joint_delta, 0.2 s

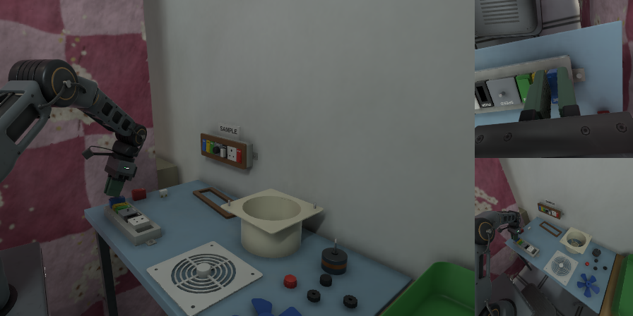R joints -44 47 78 15 76 31, 381 370 880, -41 -5 -91, -11 99 -1, 12. Torso joints 462. Base. Camera 207 -607 1242, 52 81 -27, 84 -55 -1

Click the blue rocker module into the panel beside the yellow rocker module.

R500500500500500500488 B500500500
